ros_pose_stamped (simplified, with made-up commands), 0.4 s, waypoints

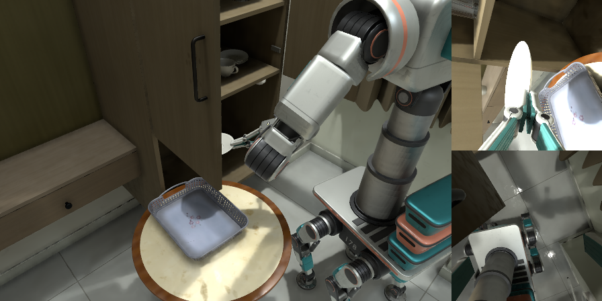R 330 -218 1110, 0 0 -100, 0 -100 0, 144. L 378 436 797, 60 68 -43, -28 -33 -90, 1. Camera -497 954 1588, 68 -37 -63, -48 -88 0
right_pose: {position: {x: 0.3298, y: -0.2177, z: 1.1102}, orientation: {x: -1.000, y: 0.000, z: 0.001, w: 0.001}}
right_gripper: {position: 0.1438}
left_pose: {position: {x: 0.3783, y: 0.4364, z: 0.7969}, orientation: {x: -0.792, y: 0.294, z: -0.191, w: 0.500}}
left_gripper: {position: 0.0005}

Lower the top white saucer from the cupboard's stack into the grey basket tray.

right_pose: {position: {x: 0.3295, y: -0.2179, z: 1.1101}, orientation: {x: -1.000, y: 0.000, z: 0.001, w: 0.000}}
right_gripper: {position: 0.1440}
left_pose: {position: {x: 0.3276, y: 0.5603, z: 0.7586}, orientation: {x: -0.760, y: 0.312, z: -0.217, w: 0.527}}
left_gripper: {position: 0.0000}
